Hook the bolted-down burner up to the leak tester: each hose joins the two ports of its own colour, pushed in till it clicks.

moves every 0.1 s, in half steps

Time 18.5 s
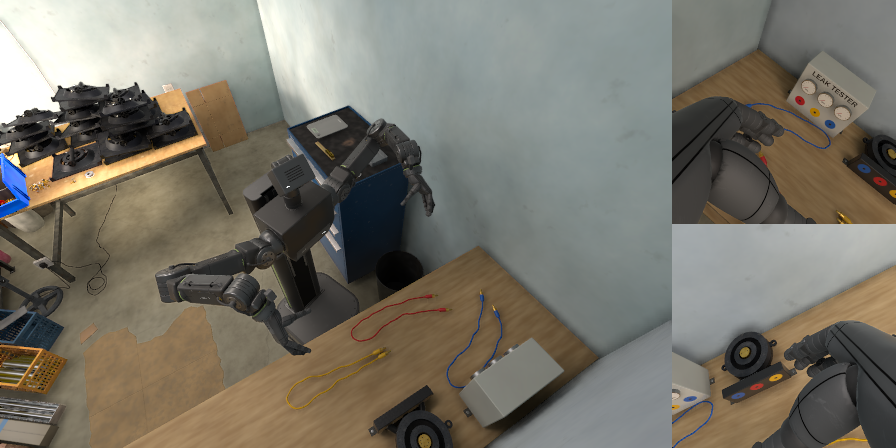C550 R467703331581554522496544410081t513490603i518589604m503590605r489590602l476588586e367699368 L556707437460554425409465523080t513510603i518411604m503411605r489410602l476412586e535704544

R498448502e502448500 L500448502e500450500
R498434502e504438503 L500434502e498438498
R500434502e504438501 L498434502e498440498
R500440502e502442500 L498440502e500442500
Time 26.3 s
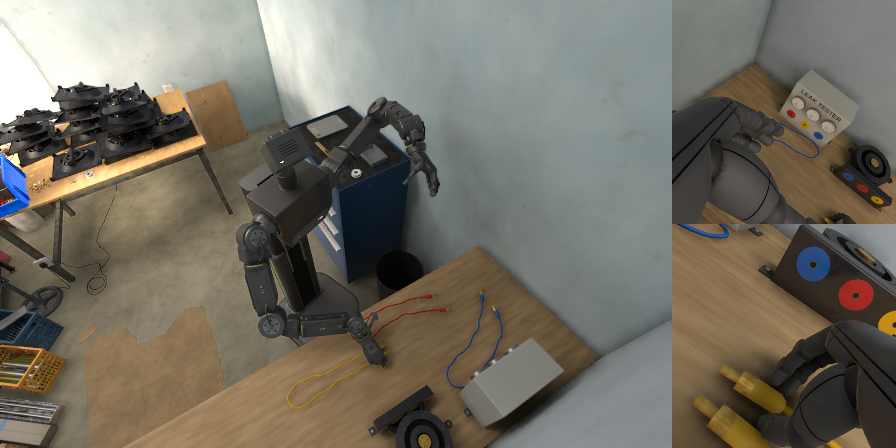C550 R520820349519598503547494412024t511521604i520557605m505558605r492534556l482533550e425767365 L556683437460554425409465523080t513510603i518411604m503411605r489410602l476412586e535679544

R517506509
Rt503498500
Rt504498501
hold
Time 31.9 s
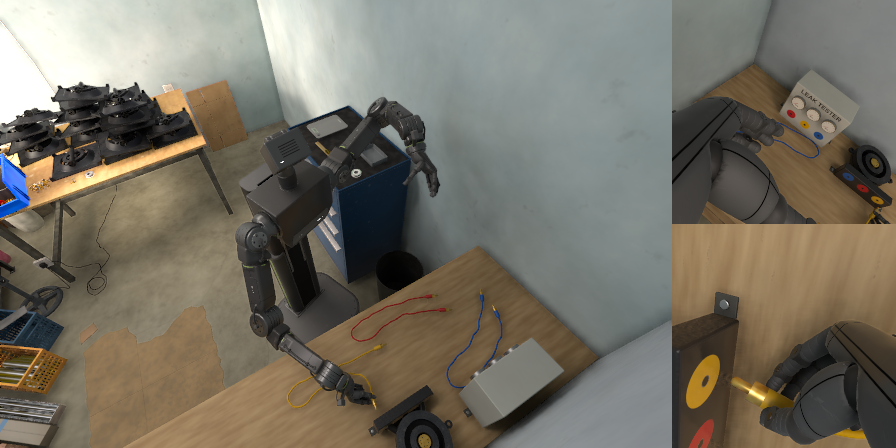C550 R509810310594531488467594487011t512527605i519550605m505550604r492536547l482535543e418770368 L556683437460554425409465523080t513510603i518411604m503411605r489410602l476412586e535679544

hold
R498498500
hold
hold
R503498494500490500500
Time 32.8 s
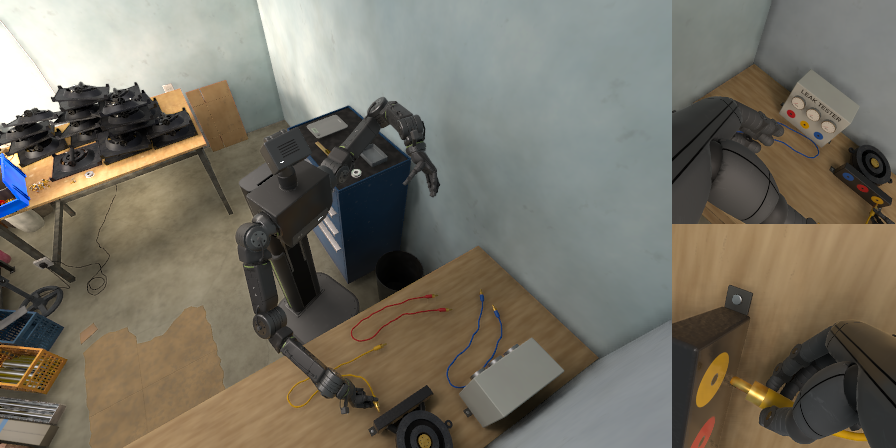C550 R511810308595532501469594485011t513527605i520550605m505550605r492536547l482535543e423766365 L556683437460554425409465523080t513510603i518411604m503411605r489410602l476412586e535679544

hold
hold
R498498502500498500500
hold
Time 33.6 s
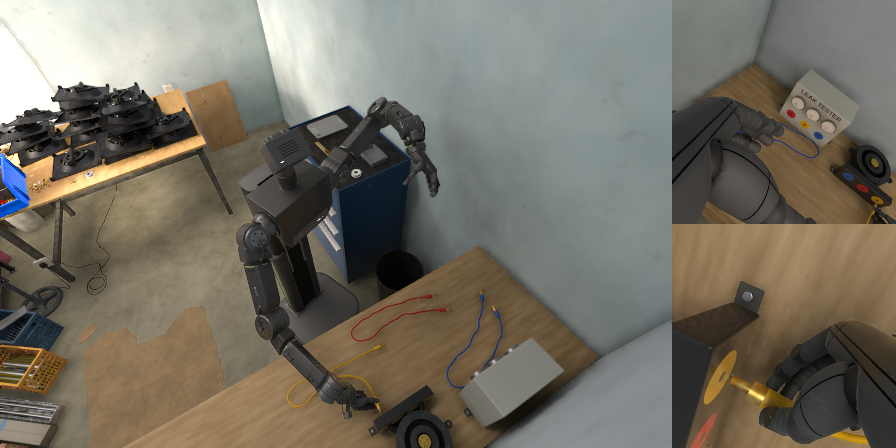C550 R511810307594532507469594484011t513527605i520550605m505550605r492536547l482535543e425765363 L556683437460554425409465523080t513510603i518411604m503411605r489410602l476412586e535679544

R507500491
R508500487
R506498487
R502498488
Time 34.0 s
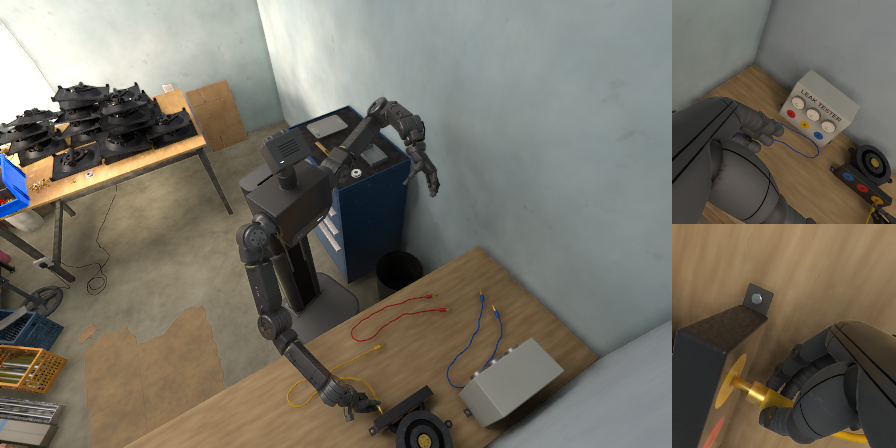C550 R513810306595532507470594484011t512527605i520550605m505551605r492536547l482535543e428763362 L556683437460554425409465523080t513510603i518411604m503411605r489410602l476412586e535679544

R498496490
R495496491
R497496491t503518494
R497496493t504520493i499491497m500492497
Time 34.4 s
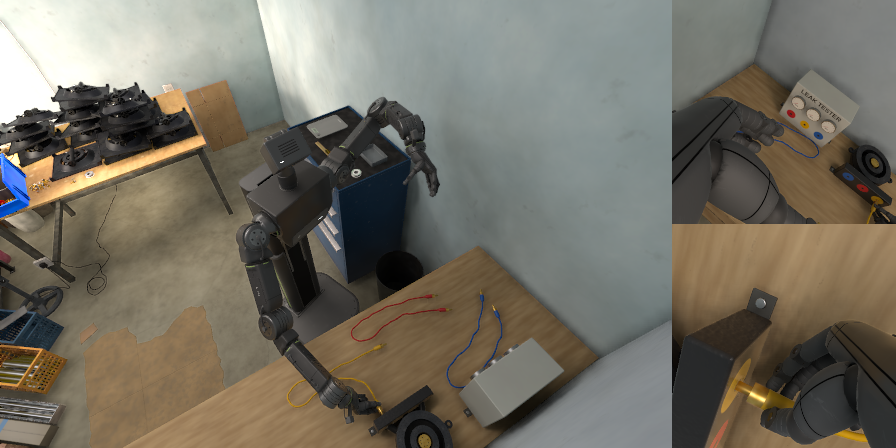C550 R513810305594532507469594484011t511527605i520550605m505551605r492536547l482535543e429762362 L556683437460554425409465523080t513510603i518411604m503411605r489410602l476412586e535679544

Rt505522491i498490496m500491496
Rt505523491m499490496
R499498496
Ri499489496
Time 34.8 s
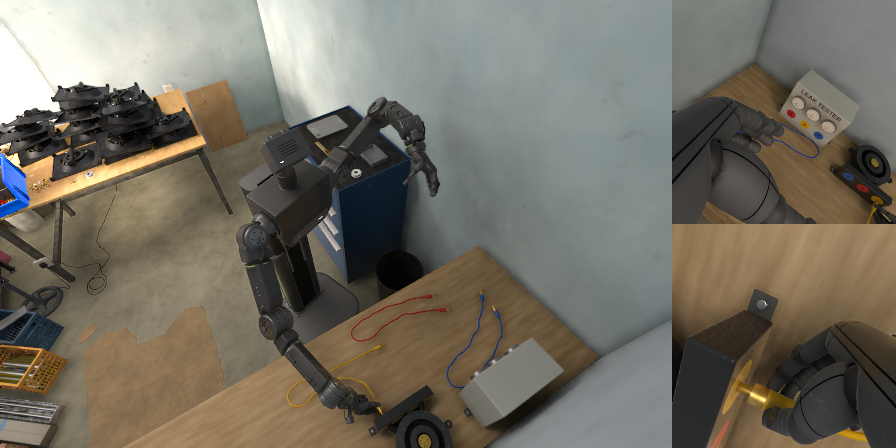C550 R512810304594532507469594484010t511528604i519550605m505551605r492536547l482535543e429762362 L556683437460554425409465523080t513510603i518411604m503411605r489410602l476412586e535679544

hold
Rt507526489i498487495m500488495
R501496492t509535481i497482492m500483491
R504494486t509536479i497482491m500482490
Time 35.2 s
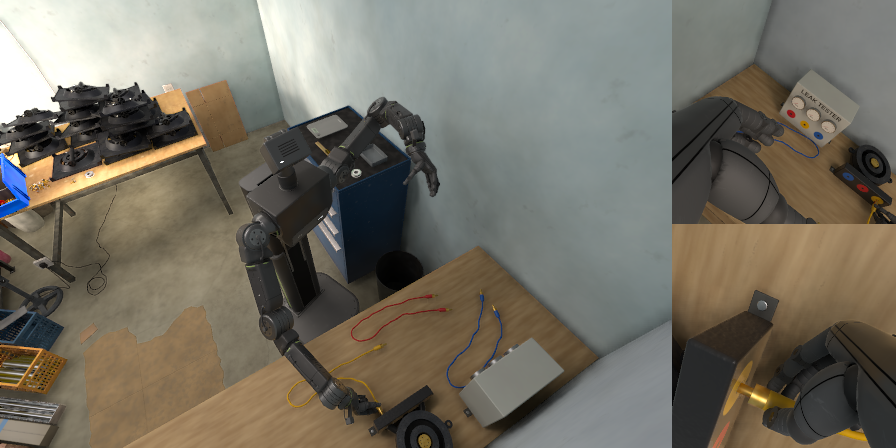C550 R513810304594532507469594484009t510528604i518549605m504551605r492536547l482535543e429762362 L556683437460554425409465523080t513510603i518411604m503411605r489410602l476412586e535679544

R507494483t509537479i498481491m500482490
R509494481
R511494479
R513494478
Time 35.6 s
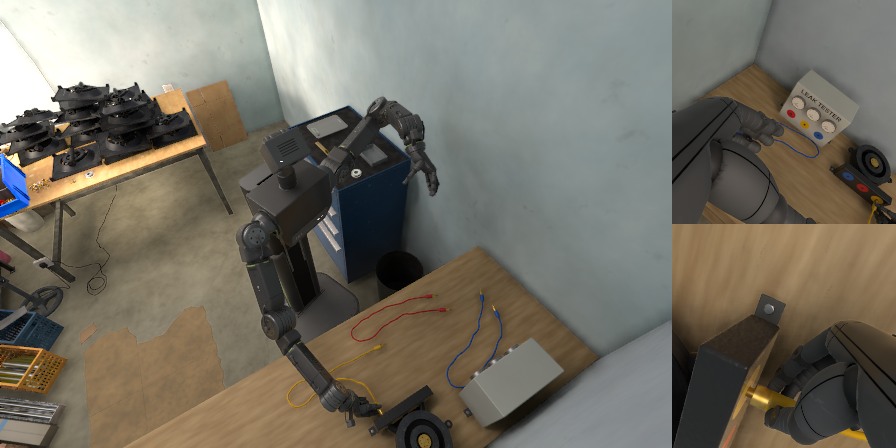C550 R513809302594533508469594484009t509529604i518549605m504551605r492536547l482535543e432760361 L556683438460553425409465523080t513510603i518411604m503411605r489410602l476412586e535679544

Rt509537479
hold
R511496483
hold
hold
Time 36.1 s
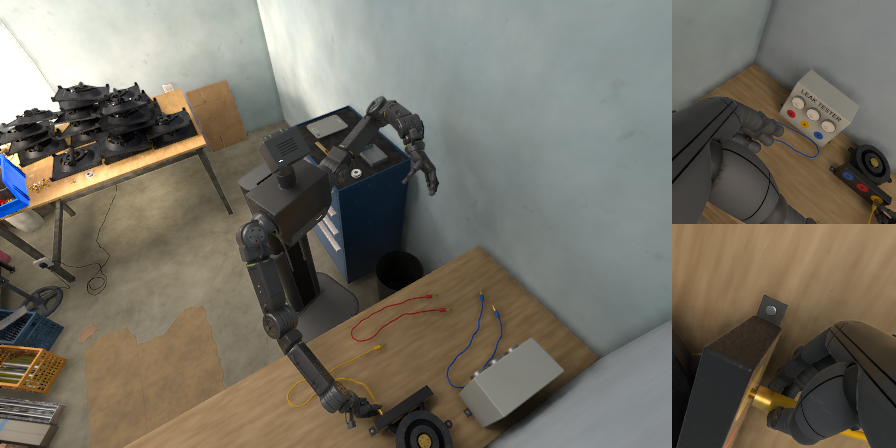C550 R513809302594533508469594484009t507529604i517549605m504551604r492536547l482535543e434758360 L556683438460553425409465523080t513510603i518411604m503411605r489410602l476412586e535679544

R503498490t508529486i499486494m500486493
R498498498t502511497i500495498m500495498
R498498500t500499500i501500500m500501500
R498500500498502498500t500499500i501501500
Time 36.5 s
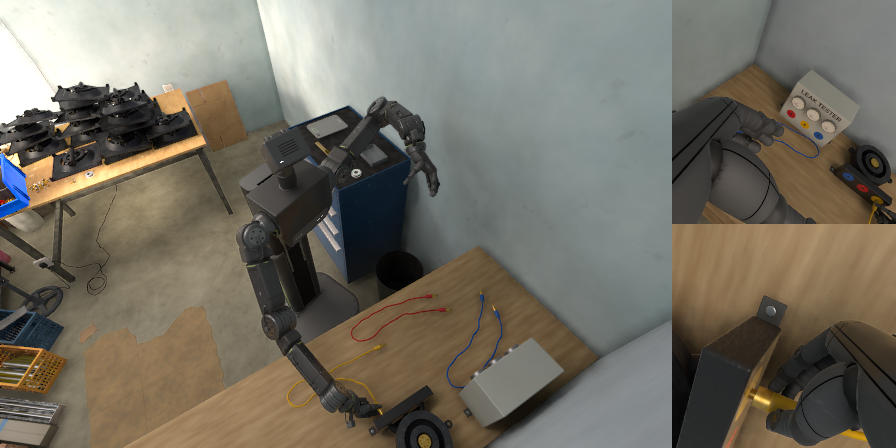C550 R513809302594532507469594484011t507527604i517550605m504552605r492536547l482535543e432759361 L556683437460554425409465523080t513510603i518411604m503411605r489410602l476412586e535679544

R495500509494510497500t500499500i500502500m500502500
R489500523492520497500t501499500i499503500m500502500
R485500532491528495500t502495499i500506500m500506500r500499501l500500501
R482502538491530493500t504491499i501507500m501507500r500498503l501498502e439544531
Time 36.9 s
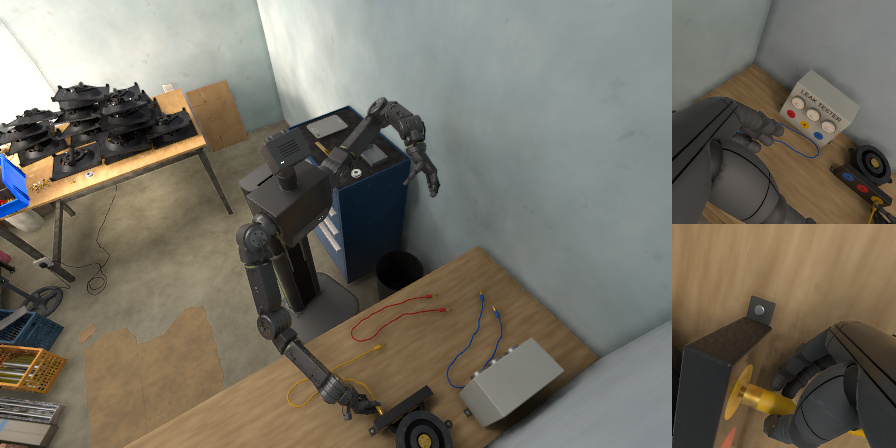C550 R512810304595532498469594484018t507524604i517554605m504555605r492536547l482535543e426764363 L556683437460554425409464523080t513510603i518411604m503411605r489410602l476412586e535680544

R484502536489532492500t504493500i502505500m501505500r500499505l500498505
R484502536489530492500t504497501l500499503
R486502536489530492500i501501501r500500502l500500502
R487502534491530493500t501501500i501501500r500500502l500500501e478540549
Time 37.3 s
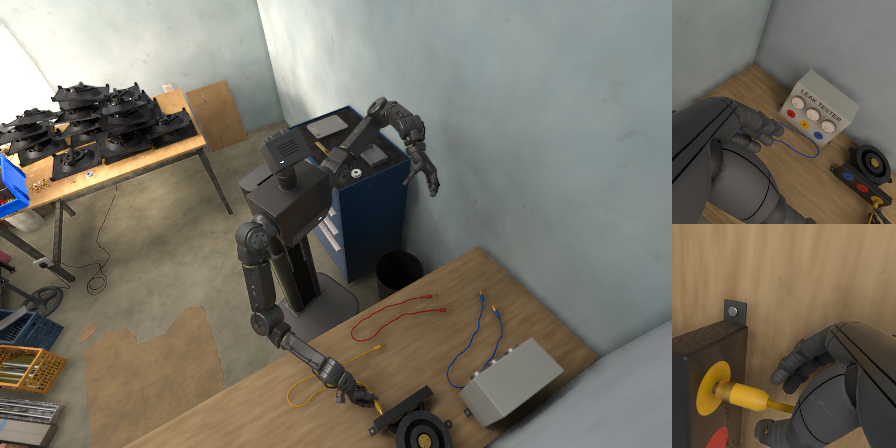C550 R510810309594527477469594483029t512518605i519559606m505560605r492534552l482533547e418771369 L556683437460554425409465523080t513510603i518411604m503411605r489410602l476412586e535679544

R490500525493522495500l500500501e490532541
Rr500500502l500500502
Rr500500502l501500502
Rl501500502
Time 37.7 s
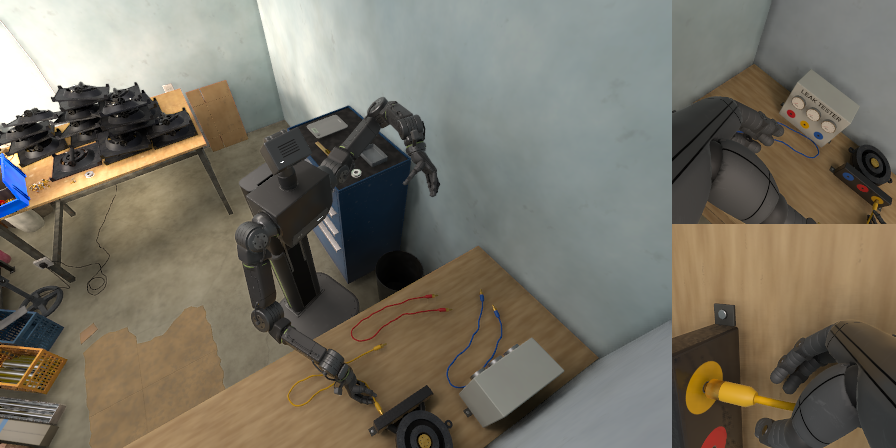C550 R509810311592524470470594483029t512518604i520559605m505560605r492534554l482533549e417775374 L556683437460554425409465523080t513510603i518411604m503411605r489410602l476412586e535679544

R498500502l501500502
Rr500500501l500500502
hold
hold
R497498504
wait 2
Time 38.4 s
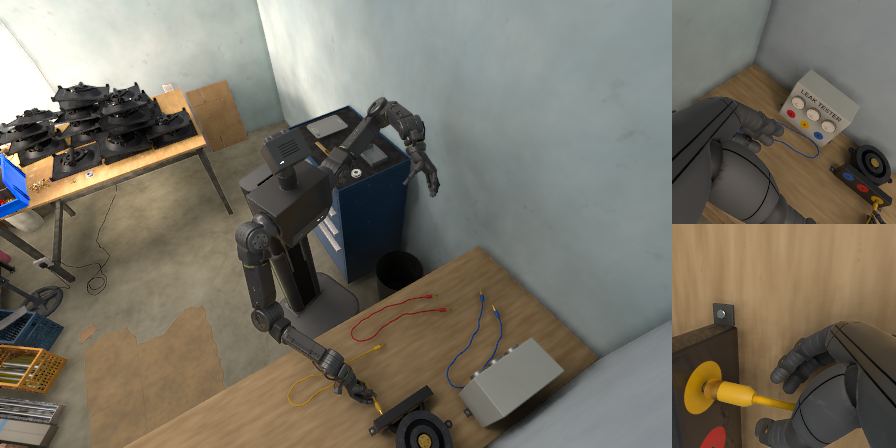C550 R509810312592524470470594483029t512518604i520560605m505560605r492534556l482533551e416775375 L556683437460554425409465523080t513510603i518411604m503411605r489410602l476412586e535680544

hold
R505498491t501502500i500498500m500498500l500500499
R511498479t501504500i500496500m500496500
R511498479
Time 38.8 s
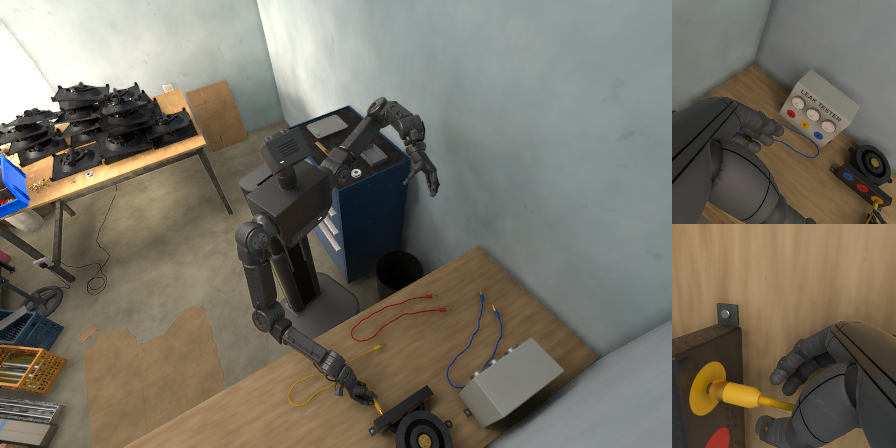C550 R510810310592524470470594483024t513521604i520557605m505557605r492534556l482533550e418775374 L556683437460554425409465523080t513510603i518411604m503411605r489410602l476412586e535680544

Rt500504500i500496500m500496500
Rt500503500i500496500m500496500
Rt500503500i500496500m500496500
Rt500503500i500496500m500496500
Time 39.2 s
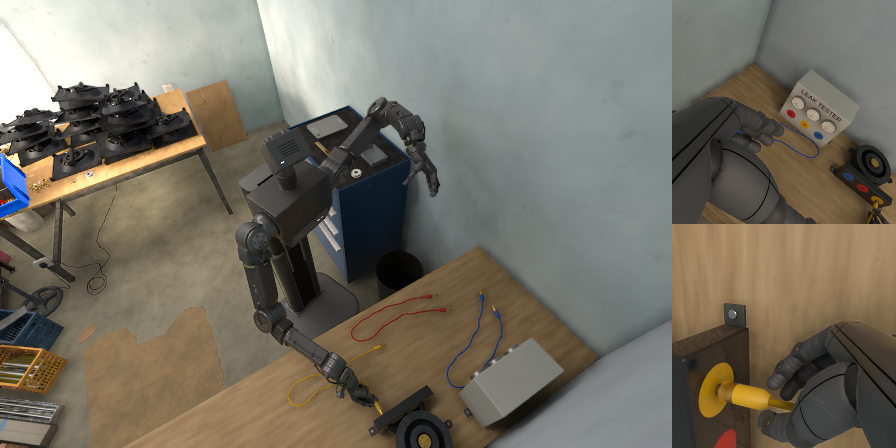C550 R511810309592524470470594483015t513524604i520552605m505552605r492534556l482533550e419774373 L556683437460554425409465523080t513510603i518411604m503411605r489410602l476412586e535680544

Rt500503500i500496500m500496500
R500498498t500503500i500496500m500496500
R501496496t500503500i500496500m500496500
R501496494t500504500i500495500m500496500
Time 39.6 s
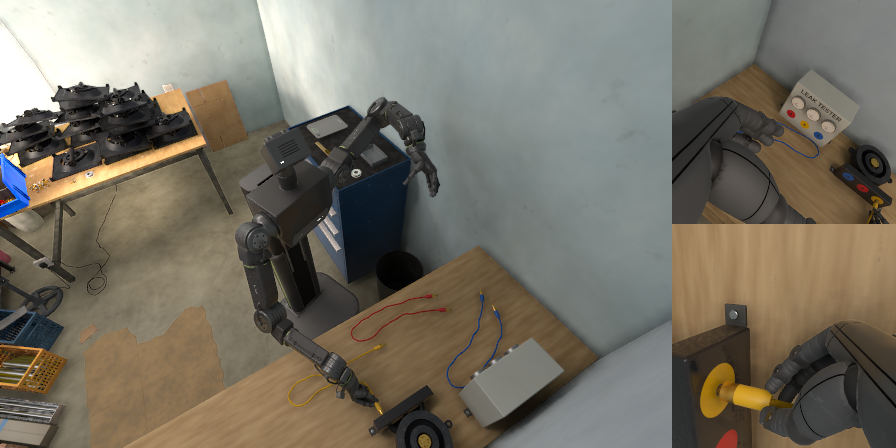C550 R511810308592525470470594483008t513528604i520549605m505548605r492534556l482533550e420774373 L556683437460554425409465523080t513510603i518411604m503411605r489410602l476412586e535680544

R503496490i500501500m500496500
R506496487t500499500m500496500
R508496485m500496500
R509498483m500495500
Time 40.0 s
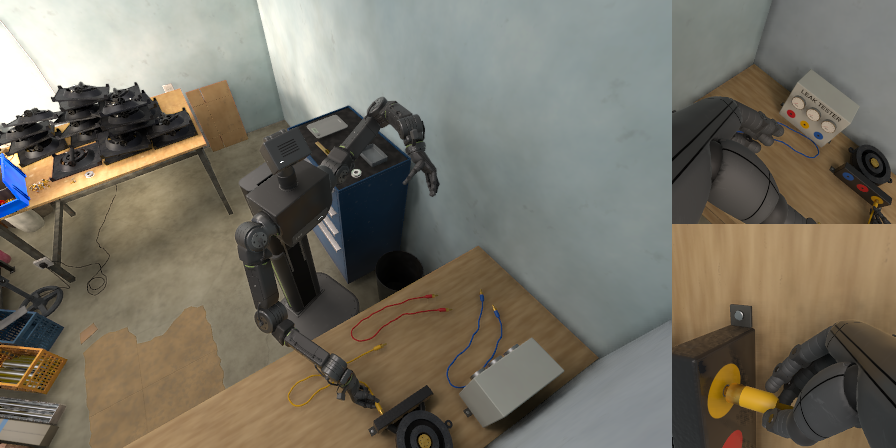C550 R511810307592525470470594483008t510526604i520550605m505544605r492534556l482533550e421773372 L556683438460554425409465523080t513510603i518411604m503411605r489410602l476412586e535679544

R509498483t503508499i499496499m500498499
Rt505521493i498491496m499493495r500500498l500500498
Rt507531486i498486494m499488492
Rt509533484i498485493m499486491r500500498
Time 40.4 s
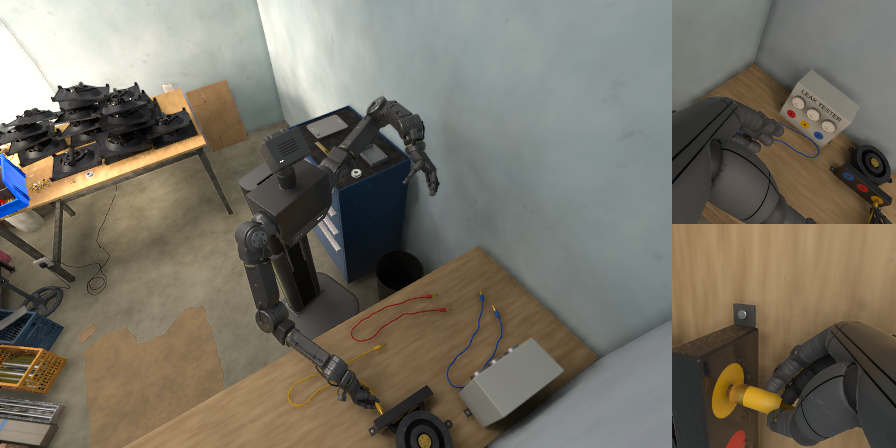C550 R512810307592525470469594483004t507529603i520548605m504544604r492534554l482533549e422772372 L556683438460553425409465523080t513510603i518411604m503411605r489410602l476412586e535679544

Rt509531485i497486494m500486492r500500498l501500498
R504498488r500500498
Rr500500498l501500498
hold
R504498486i499485494r500500498l500500498
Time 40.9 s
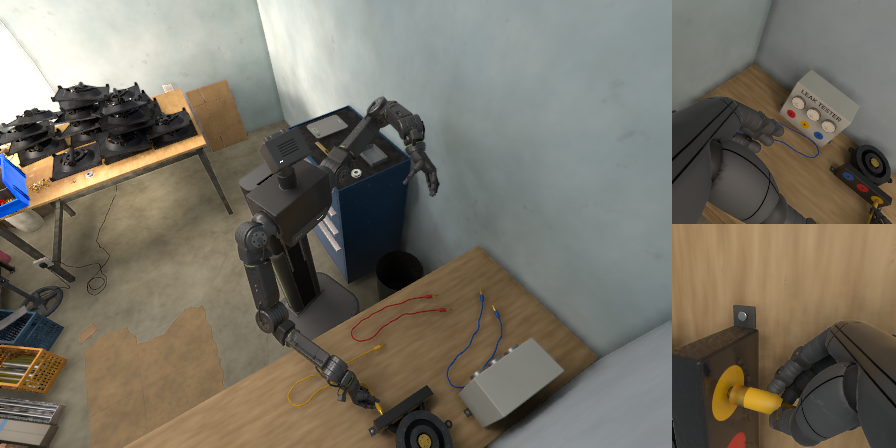C550 R512810306592525470469594483004t506529603i518548604m504544605r492534551l483533546e422772372 L556683438460553425409465523080t513510603i518411604m503411605r489410602l476412586e535679544

hold
hold
Rt510531485m500485492r500500498l500501498
hold
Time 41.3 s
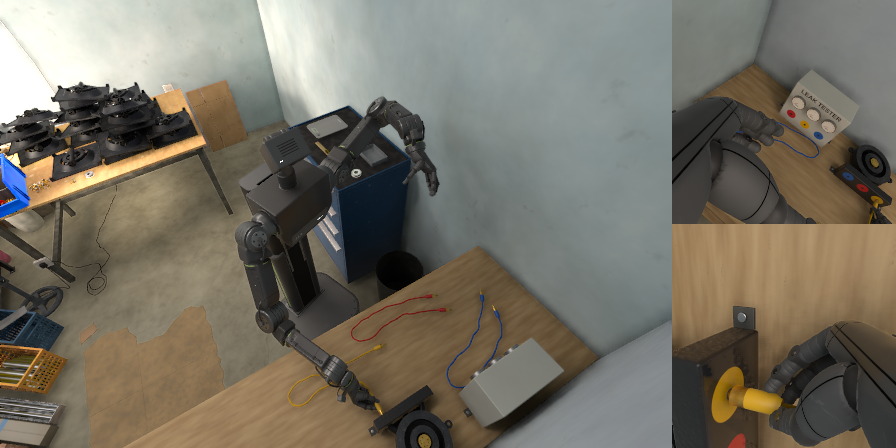C550 R511810306592525470469594484003t506529603i521547605m504544604r492534550l482533545e422772371 L556683438460553425409465523080t513510603i518411604m503411605r489410602l476412586e535679544

hold
hold
R508496485r500501499l500501499
hold
R509494483
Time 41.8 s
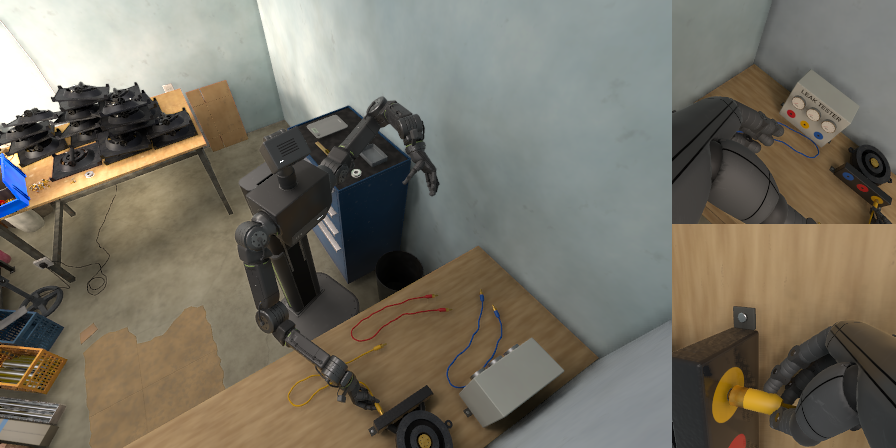C550 R512810306592525470469594484003t506530603i521547605m504544605r492535548l482535543e422772371 L556683438460553425409465523080t513510603i518411604m503411605r489410602l476412586e535679544

hold
R505496491r499501499
hold
hold
R503498494t510530486i496487494r500501500
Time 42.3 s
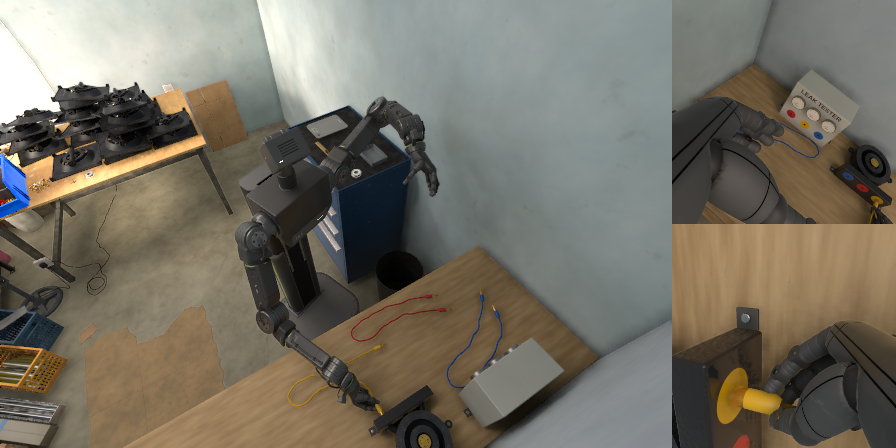C550 R512810305592525470469594484003t506529603i521546605m504544605r491536547l482535543e423772371 L556683438460553425409465523080t513510603i518411604m503411605r489410602l476412586e535679544

R500498500t510527488i497489495m500487493
R497498504t509525490i498489496m500488494
R495498507t509523491i498490496m500489494
R495498507t508522492i497491496m501490495
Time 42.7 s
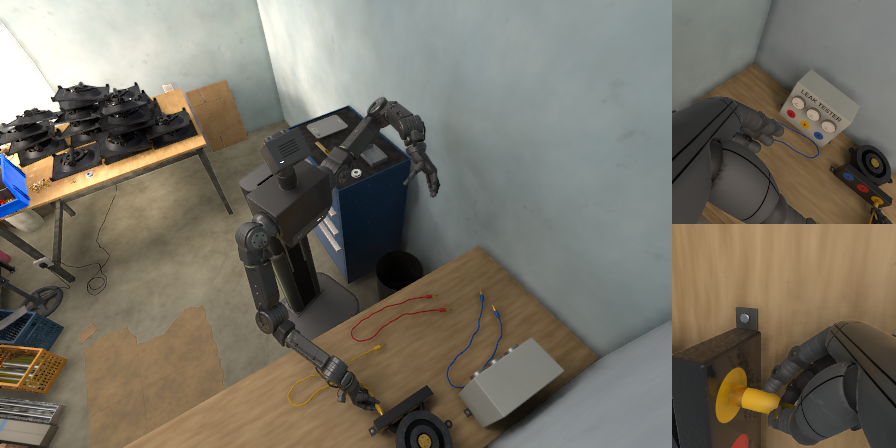C550 R512810306592525470469594483004t507529604i521547605m503544605r492536547l482535543e422773372 L556683437460554425409464523080t513510603i518411604m503411605r489410602l476412586e535679544

Rt508521492
Rt506515496i499493498m500493497
Rt505517495
Ri498492497m497492496
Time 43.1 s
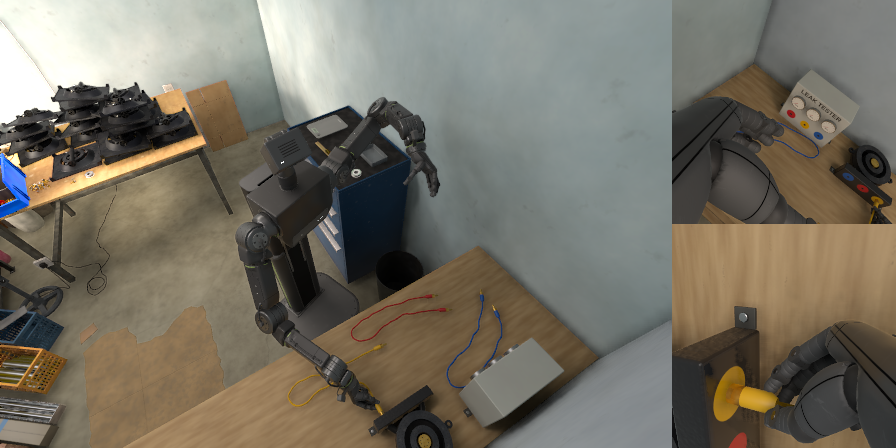C550 R511810306592524470470594483005t509529604i521548606m506545606r492536547l482535543e421773372 L556683437460554425409465523080t513510603i518411604m503411605r489410602l476412586e535680544

Rt505518494i498491497m498491496
Rt505515495i498493497m499493496l500500501
Rt504504498i499502499m501504499r500498502l501499503
R497496504499498504500t504491500i501512500m501514500r500497505l501498506
R495494503494492513500t504487500i500513500m500517500r500498507l500499504
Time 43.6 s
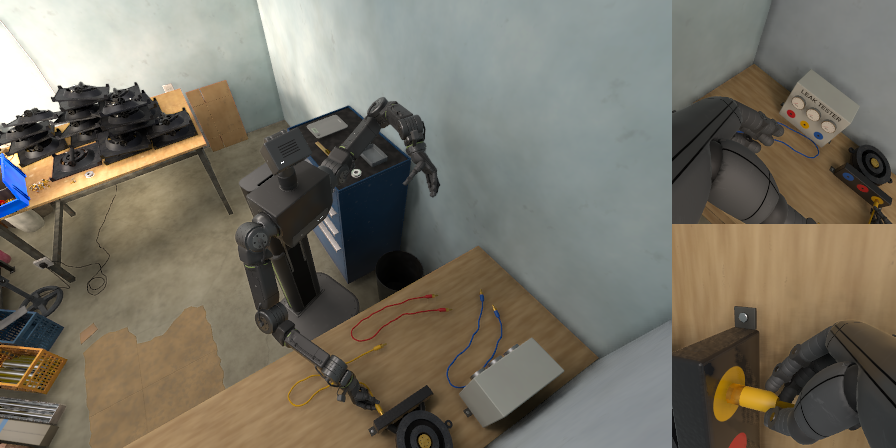C550 R511810306592525470469594483010t510527604i520551605m505549605r492534549l482534545e421773372 L556683437460554425409465523080t513510603i518411604m503411605r489410602l476412586e535680544

R494490501490486523500t503486500i500513500m500515500
R494486501485482530500t501492500i499506500l500500503
R493484503482480536500t500497500m500503500r500500502l500500502
R493482503480478537500e504476474
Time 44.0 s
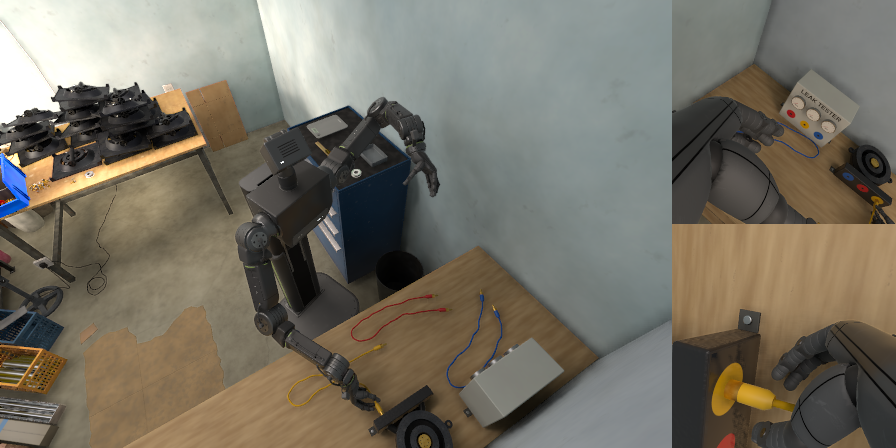C550 R510808307590537476458587474036t513515604i520563605m505563605r492534555l482533549e421771369 L556683437460554425409465523080t513510603i518411604m503411605r489410602l476412586e535680544

R493478505478476539500l500499501
R493474505476476537500t500501500
R493466509477474533500
R490458513480470525500
